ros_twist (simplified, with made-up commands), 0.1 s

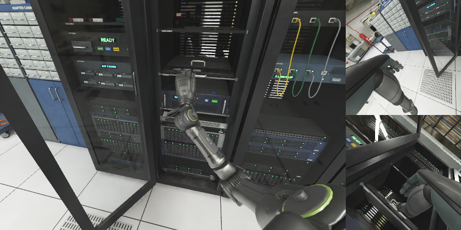R 739 -496 1058, 73 -67 -17, 26 5 96, 28, tips 18 33 148, 25 78 149, 5 79 149, -15 79 145, -33 82 130. L 444 406 1182, 0 0 -100, -100 0 0, 114, tips 18 13 147, 25 -124 148, 5 -124 149, -15 -125 145, -33 -123 122. Camera 130 -47 1331, 72 -45 -53, -53 -85 0

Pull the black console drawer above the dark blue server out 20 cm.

right_twist: {linear: {x: 0.033, y: -0.099, z: 0.005}, angular: {x: 0.05, y: -0.13, z: -0.23}}
right_gripper: {position: 0.028}
right_thumb: {thumb_x: 0.000, thumb_y: 0.000, thumb_z: 0.000}
right_index: {index_x: 0.000, index_y: 0.000, index_z: 0.000}
right_middle: {middle_x: 0.000, middle_y: 0.000, middle_z: 0.000}
right_ring: {ring_x: 0.000, ring_y: 0.000, ring_z: 0.000}
right_little: {little_x: 0.000, little_y: 0.000, little_z: 0.000}
left_twist: {linear: {x: 0.000, y: 0.000, z: 0.000}, angular: {x: 0.00, y: 0.00, z: 0.00}}
left_gripper: {position: 0.114}
left_thumb: {thumb_x: 0.000, thumb_y: 0.000, thumb_z: 0.000}
left_index: {index_x: 0.000, index_y: 0.000, index_z: 0.000}
left_middle: {middle_x: 0.000, middle_y: 0.000, middle_z: 0.000}
left_ring: {ring_x: 0.000, ring_y: 0.000, ring_z: 0.000}
left_little: {little_x: 0.000, little_y: 0.000, little_z: 0.000}
